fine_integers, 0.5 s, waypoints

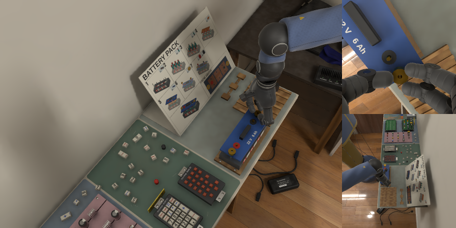R 617 -387 97, 0 0 -100, 92 -38 0, 13, tips 0 -20 158, 15 17 161, -15 15 160. Base. Camera 263 183 1092, 47 -28 -83, -62 -78 -9
61690,-38734,9725,26114,17458,3,1345,0,-1969,15816,1517,1747,16089,-1517,1505,16045,0,0,0

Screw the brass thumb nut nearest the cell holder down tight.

61666,-38546,9642,26075,17535,35,2275,0,-2399,15781,1517,2179,16081,-1517,1939,16019,12,26,6
